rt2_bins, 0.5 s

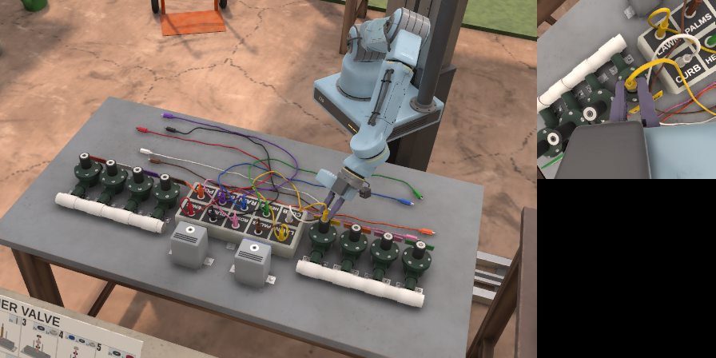R 548 493 126, 65 16 -74, 26 -96 3, 13. Base. Camera 1264 1303 1268, -39 -60 -69, -85 52 3

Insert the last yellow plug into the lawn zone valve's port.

0 127 128 129 128 128 128 161 128 128 128
